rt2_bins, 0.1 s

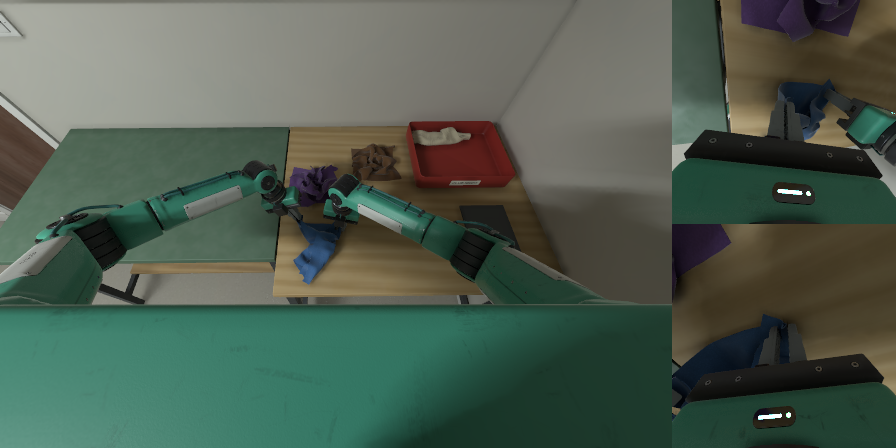R 571 -14 15, 0 5 -100, -21 -98 -5, 13. L 576 129 79, 0 -34 -94, 1 -94 34, 3. Base. Head 0 60. Camera 123 1 815, 50 0 -87, 0 -100 0

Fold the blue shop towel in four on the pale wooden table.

0 128 129 127 128 128 128 235 128 128 128 128 128 128 246 128 128 128 128 128
